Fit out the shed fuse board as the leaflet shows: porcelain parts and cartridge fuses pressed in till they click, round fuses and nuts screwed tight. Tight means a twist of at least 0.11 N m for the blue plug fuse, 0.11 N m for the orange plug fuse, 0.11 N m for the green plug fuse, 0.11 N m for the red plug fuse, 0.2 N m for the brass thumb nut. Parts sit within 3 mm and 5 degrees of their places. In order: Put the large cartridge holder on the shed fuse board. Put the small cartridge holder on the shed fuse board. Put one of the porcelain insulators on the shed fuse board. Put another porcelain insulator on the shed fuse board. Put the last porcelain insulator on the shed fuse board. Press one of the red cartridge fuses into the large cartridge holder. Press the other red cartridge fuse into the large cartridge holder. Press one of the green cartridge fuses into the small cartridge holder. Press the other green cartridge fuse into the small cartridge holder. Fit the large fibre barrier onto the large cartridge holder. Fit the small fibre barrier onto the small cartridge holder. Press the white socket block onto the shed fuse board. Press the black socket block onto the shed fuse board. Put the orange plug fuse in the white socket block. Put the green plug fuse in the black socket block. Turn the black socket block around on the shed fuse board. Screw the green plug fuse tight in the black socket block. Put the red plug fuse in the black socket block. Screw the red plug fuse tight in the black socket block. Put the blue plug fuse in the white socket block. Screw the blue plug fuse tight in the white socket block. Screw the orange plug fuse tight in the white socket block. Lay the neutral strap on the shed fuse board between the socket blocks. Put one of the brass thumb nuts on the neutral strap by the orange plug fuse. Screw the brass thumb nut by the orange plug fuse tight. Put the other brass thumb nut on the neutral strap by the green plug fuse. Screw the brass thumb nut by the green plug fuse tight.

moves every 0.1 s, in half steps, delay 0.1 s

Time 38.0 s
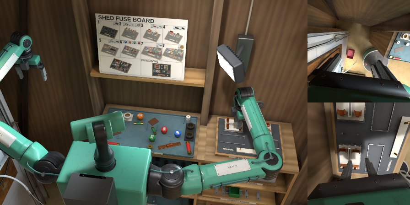C544 R600828547498600504510505401038e613787453 L350764566501600500599499486110e309747492

R366506491506480503500
R383506494504482501500
R400504496501484501500
R414504499501486501500
R418504500501488501500
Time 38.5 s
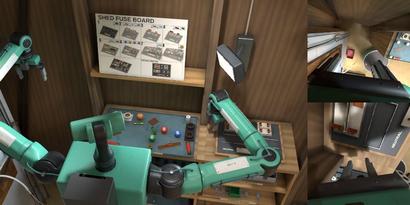C544 R570830546497600507526508404038e612787457 L350764566501600500599499486110e309747492

R422504502500488500500
R421502503500488500500e485492550 Le503498503
R421502506499490499500
R421500506499490499500
R421500506499488499500
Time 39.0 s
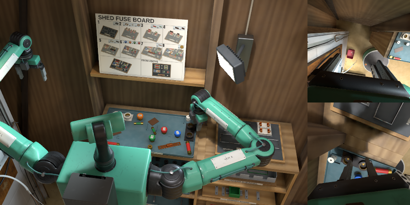C544 R549831547498600507536507407038e609786468 L350764566501600500599500486110e309747492

R421500506499488499500
R421502509499488499500
R422500510499488499500
R422500510499488499500e461490565
R421500509500490500500
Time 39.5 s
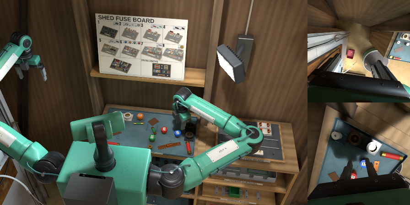C544 R529831549499600505546505411038e601786485 L350764566501600500599499486110e309747492

R424500509500490500500
R424498509500490500500
R425498510499488499500
R422500510499488499500
R424500512501488499500
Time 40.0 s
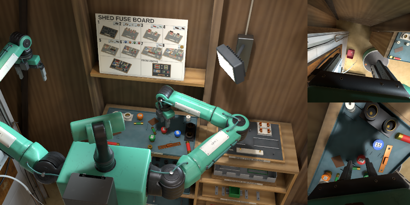C544 R508832552500600504555503416038e589784501 L350764566501600500599499486110e309747492

R425498510501490499500
R424496509501490499500
R424496509500490500500
R425496510503488500500e439490544
R425496510503488500500
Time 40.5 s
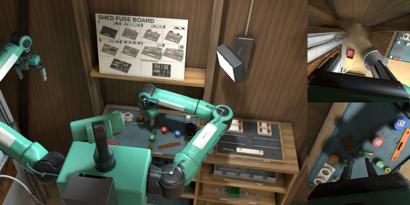C544 R488831555501600504562503422038e574783515 L350764566501600500599499486110e309747492

R425494510504488499500
R424494509503490500500
R424492512503490500500
R425494513503488500500
R428500513503488500500
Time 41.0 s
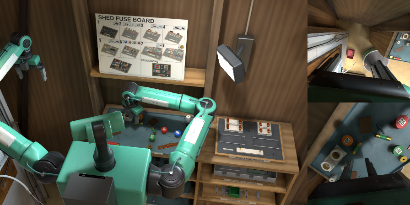C544 R467830559502600506570503429038e557781525 L350764566501600500599499486110e309747491

R429508515500488500500
R445516513499490501500
R462520510497492503500
R482514504499496501500
R494504500
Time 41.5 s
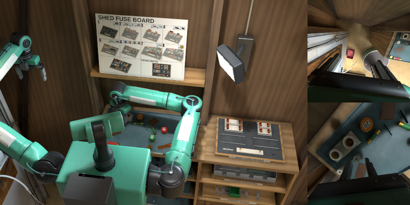C544 R453834562501600505576503435038e542783531 L350764566501600500599499486110e309747492

R501498499
hold
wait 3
R506500497
hold
hold
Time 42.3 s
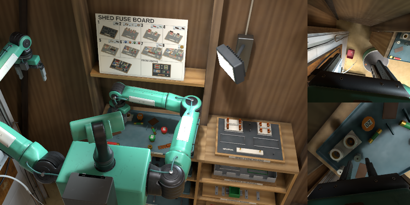C544 R452834563501600505576503435038e541783531 L350764566501600500599499486110e309747491

hold
R497506503500498500500
R494516506497498500500
R497528506493498501500
R501534504490498501500
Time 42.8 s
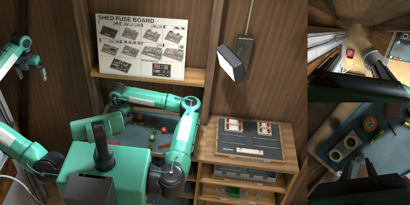C544 R452837564501600504577502436038e540784531 L350764566501600500599499486110e309747491

R503534500
R501524499497500500500
R501512496
hold
hold
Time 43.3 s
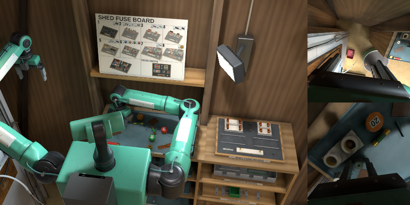C544 R452843564500600499577499437038e539789531 L350764566501600500599499486110e309747491

R501498499501500501462
hold
hold
hold
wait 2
R499480493503500500500
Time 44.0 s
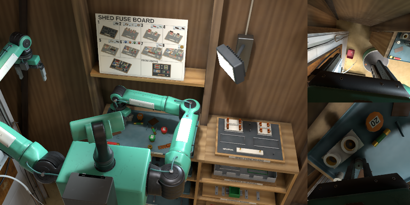C544 R452843564500600500577500437022e540789531 L350764566501600500599499486110e309747491

R497462489506502500500
R507442484508502500500
R523436480510502499500
R547444481510504499500
R564464484506504500500
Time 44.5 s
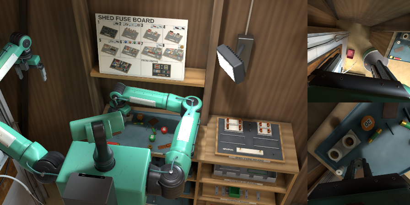C544 R454833561500600506577503436022e543783530 L350764566501600500599499486110e309747491

R575482487504502501500
R575494487503502500500
R575502490
R573504491500502500500
R576504491501502501500
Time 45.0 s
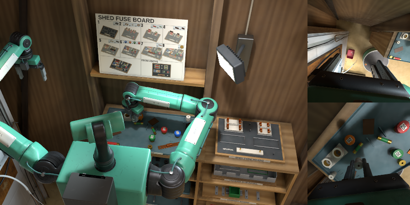C544 R471829558500600510575506434022e560781524 L350764566501600500599499486110e309747492

R576504491501502501500
R576504491
R576504491500502500500e555502459
R576504491501504501500e556504454
R576502491e556506452
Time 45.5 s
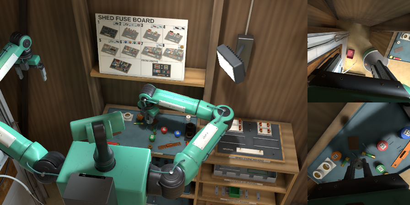C544 R491830557500599511574508433022e577783513 L350764566501600500599499486110e309747492

R576502491500502503500e551506452
R576502491
R576500491500502503500
R576498491
R576498491501502501500
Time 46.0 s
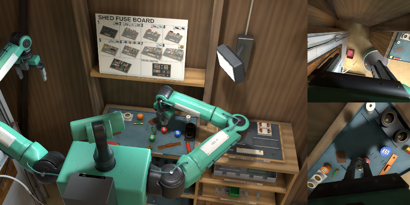C544 R511831555497599511572510432022e591784499 L350764566501600500599499486110e309747491

R576498491501502501500
R576498491503502503500
R575498490503502503500
R573496488503502503500
R575496490503502503500
